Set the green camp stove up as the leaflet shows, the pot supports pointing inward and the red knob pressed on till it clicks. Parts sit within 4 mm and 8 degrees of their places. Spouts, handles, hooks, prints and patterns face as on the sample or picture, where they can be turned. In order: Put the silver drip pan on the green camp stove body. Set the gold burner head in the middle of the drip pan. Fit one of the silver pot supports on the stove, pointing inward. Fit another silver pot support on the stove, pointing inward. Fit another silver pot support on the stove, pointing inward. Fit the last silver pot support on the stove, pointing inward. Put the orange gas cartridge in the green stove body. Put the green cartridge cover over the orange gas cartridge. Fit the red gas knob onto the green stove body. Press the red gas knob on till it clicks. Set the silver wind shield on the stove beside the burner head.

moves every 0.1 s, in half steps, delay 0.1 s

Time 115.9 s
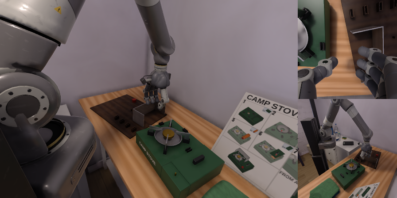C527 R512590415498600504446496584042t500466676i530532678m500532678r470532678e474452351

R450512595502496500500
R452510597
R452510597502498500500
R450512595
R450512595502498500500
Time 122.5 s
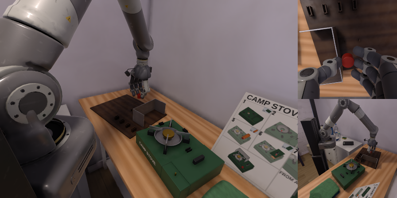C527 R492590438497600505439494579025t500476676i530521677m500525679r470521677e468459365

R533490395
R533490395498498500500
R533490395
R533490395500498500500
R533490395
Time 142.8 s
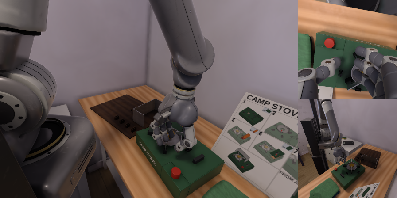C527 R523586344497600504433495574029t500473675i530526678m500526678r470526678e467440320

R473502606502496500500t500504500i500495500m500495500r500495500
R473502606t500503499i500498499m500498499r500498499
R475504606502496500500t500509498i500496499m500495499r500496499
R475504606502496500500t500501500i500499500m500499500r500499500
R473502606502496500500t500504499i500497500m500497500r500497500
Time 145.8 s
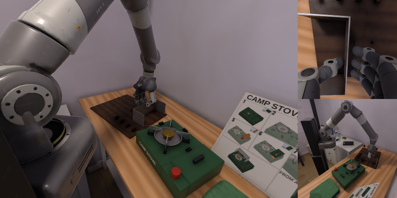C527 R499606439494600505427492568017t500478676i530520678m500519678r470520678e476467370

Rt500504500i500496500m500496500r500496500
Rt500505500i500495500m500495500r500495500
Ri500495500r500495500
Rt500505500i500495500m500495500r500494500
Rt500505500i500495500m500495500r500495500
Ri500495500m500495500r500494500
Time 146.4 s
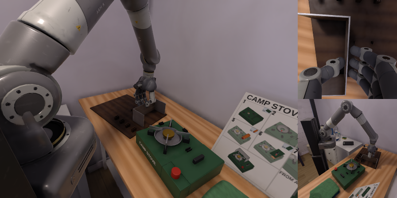C527 R499606439494600505427492568006t500484676i530514678m500514678r470513678e476467370

Rt500505500i500494500m500495500r500494500
Rt500499500m500495500
Rt500508497i500496498m500497499r500496498
Rt500517492i500493496m500493497r500493496
Rt500524487i500490494m500491494r500490494
Rt500522488
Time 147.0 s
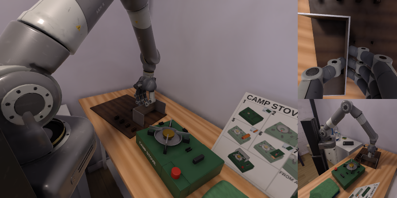C527 R499606439494600505427492568000t500487676i530509678m500509678r470508678e476467370

Rt500522489i500488495m500489495r500488495
hold
hold
R500490500
R500482500
R500472498
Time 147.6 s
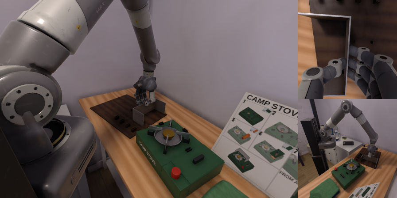C527 R499605439494600505427492568000t500488675i530509678m500509677r470509678e476467370

R500468498
R500472500
R500482500
hold
R500498500
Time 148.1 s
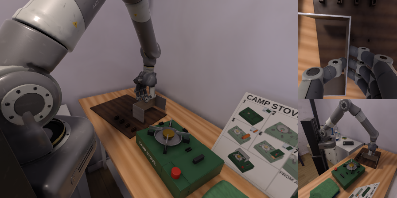C527 R499598439494600505427492568000t500488675i530509678m500509677r470509678e475463367

hold
hold
R502492498500504500500e490494501
R507482493500510500500
R514474481500518498500
R525472470498528498500
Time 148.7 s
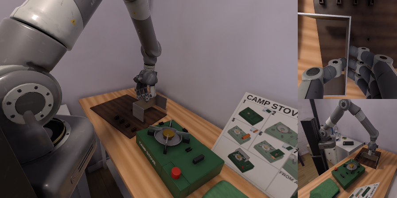C527 R499596437495600506430492571000t500488675i530509678m500509677r470509678e473462367

R532472463498534500500
R537474458500536500500
R539474456500536500500
R539474454500536500500
R537476456500538500500
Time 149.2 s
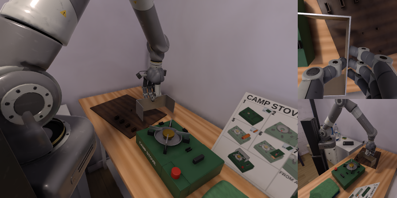C527 R509589427497600507457493590000t500488675i530509678m500509677r470509678e471456359

R539478454498538500500
R539478454498536500500
R539478454498536502500
R539476454500538500500
R539478454500538500500
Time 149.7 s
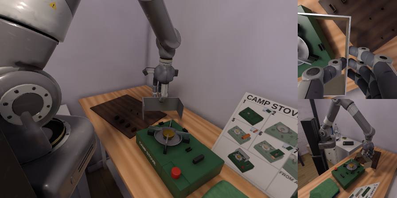C527 R520583414499600507492493599000t500488675i530509678m500509677r470509678e470451352

R539478454498536500500
R541478454498536500500
R539478456500538500500
R539476456500538500500
R539476454498536500500
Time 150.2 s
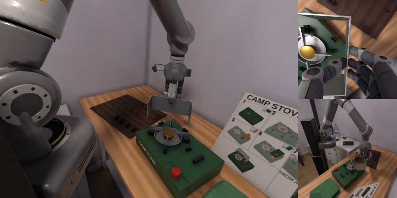C527 R531577401502600507528492596000t500488675i530509678m500509677r470509678e469448347

R539478454498536500500
R537484456500536500500
R536490460500538500500
R532500463498538500500
R530510467498536500500
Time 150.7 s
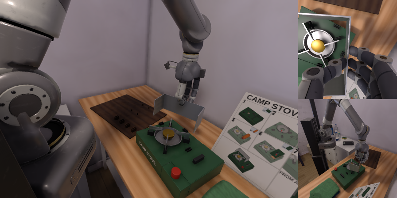C527 R542572389504600506560493579000t500488675i530509678m500509677r470509678e469447343

R523522472500536500500
R521534476500534500500
R512542485500528500500
R507542493500522498500
R502532496500516498500
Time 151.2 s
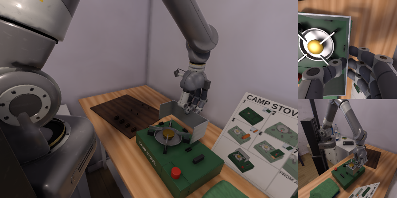C527 R547581383505600504582493557000t500488675i530509678m500509677r470509678e473450347

R500520498500510500500
R500510500
hold
hold
hold
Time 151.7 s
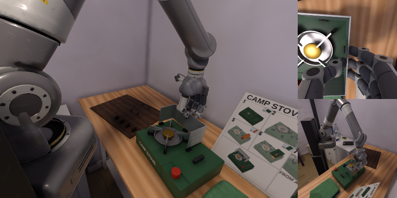C527 R548585383506600504585493552000t500488675i530509678m500509677r470509678e475452350

hold
R498504500
R498510500500502500500
R500516500
R500520500
R500516498
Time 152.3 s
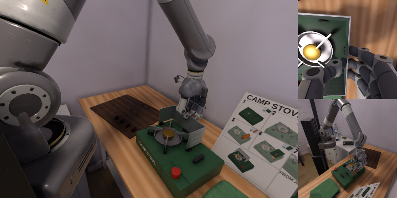C527 R547587383506600504586493551000t500488675i530509678m500509677r470509678e476453351

R498510500
R500504500
R500502500
hold
hold
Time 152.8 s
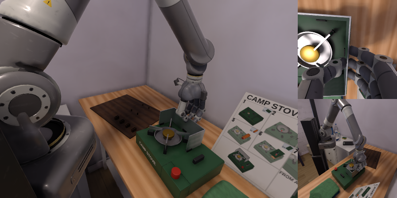C527 R547590383506600504586493551000t500489675i530509678m500509677r470509678e477454352

Rt500511495i500494498m500494498r500493497
Rt500501500i500499500m500499500r500499500
Rt500498500i500501500m500501500r500502500
Rt500498500i500503500m500503500r500503500
Rt500497500i500504500m500504500r500504500
Rt500494500i500507500m500507500r500508500
Rt500494500i500506500
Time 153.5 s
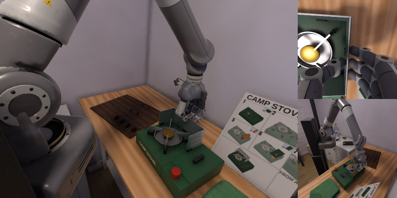C527 R547590383506600504586493551004t500485676i530512678m500512678r470512678e477454352

Rt500496500
Rm500502500r500502500
Ri500501500
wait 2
R500488500
R500474500
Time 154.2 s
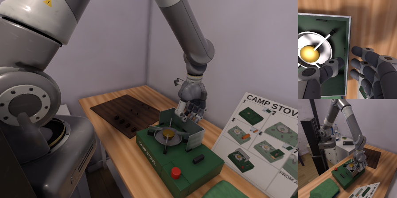C527 R547590383506600504586493551013t500480676i530518678m500517678r470518678e477454352

R498454500
R496436498t500495500i500504500m500505500r500504500
R485422486t500487500i500513500m500513500r500512500
R468418475t500479500i500520500m500520500r500520500
R457426467t500474500i500526500m500525500r500525500
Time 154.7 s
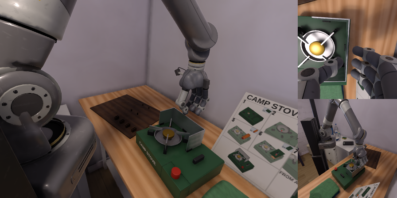C527 R546576381506600504586493551022t500476676i530522678m500522678r470522678e470448345

R456438463t500477500i500522500m500522500r500522500
R461452468
R469462473
R478474484r500503500
R487486491
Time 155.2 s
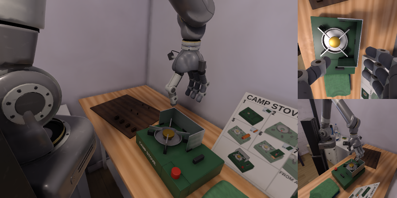C527 R535560373506600505585492551076t500449676i530549678m500549678r470549678e457439329

R496494496i500501500
hold
hold
hold
hold
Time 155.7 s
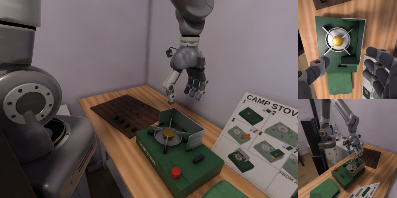C527 R534558371506600504586493551078t500448676i530550678m500550678r470550678e456438327

hold
hold
hold
hold
hold
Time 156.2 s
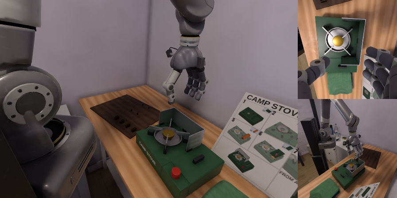C527 R534558371506600504586493551078t500448676i530550678m500550678r470550678e456438327

hold
hold
hold
hold
hold
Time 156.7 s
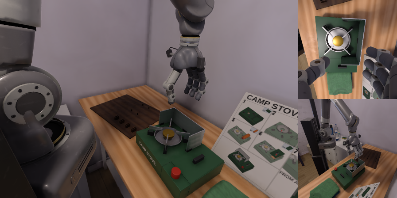C527 R534558371506600504586493551078t500448676i530550678m500550678r470550678e456438327

done
